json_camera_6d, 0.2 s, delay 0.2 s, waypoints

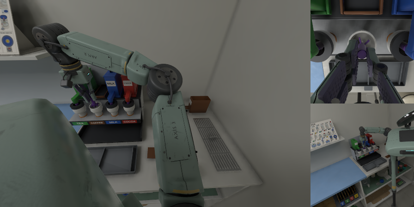R -307 -30 494, 0 70 72, 100 -4 3, 13. Base. Head 42 38. Camera 545, 0 -79 -62
{"arm": {"position": [-0.307, -0.030, 0.494], "rotation": [-0.047, -0.717, 0.695, 0.999, -0.035, 0.032], "gripper": 0.013}, "base": [0.000, 0.000, 0.000], "head": [0.732, 0.663]}

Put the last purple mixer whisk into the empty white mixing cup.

{"arm": {"position": [-0.306, -0.022, 0.502], "rotation": [-0.041, -0.718, 0.695, 0.999, -0.031, 0.027], "gripper": 0.007}, "base": [0.000, 0.000, 0.000], "head": [0.732, 0.663]}
